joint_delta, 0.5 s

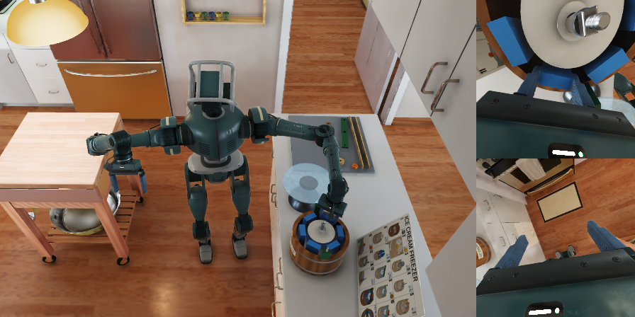R joints 129 77 -84 110 -80 107 -125, 390 -380 372, 42 0 -91, -32 -94 -15, 110. L joints 109 55 -111 71 102 -89 -28, 530 423 165, 0 0 -100, -66 -75 0, 54. Torso joints 455. Base. Camera 1347 -114 1507, -67 12 -73, 17 98 0

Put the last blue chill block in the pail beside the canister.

L498498500498500499500510 B500500500
